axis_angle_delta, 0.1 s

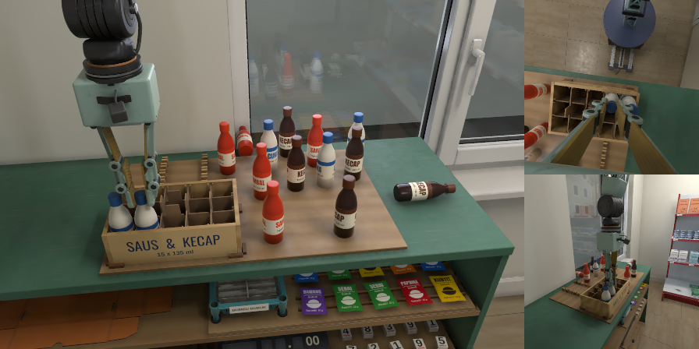R 623 -83 164, 0 0 -100, 0 100 0, 24. Base. Camera -77 -256 647, 83 -7 -55, -10 -99 -2

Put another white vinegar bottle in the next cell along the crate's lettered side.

position: 0.0 0.0 0.0; rotation: 0.33 -0.91 0.26 0.2; gripper: 0.0
base: 0.0 0.0 0.0
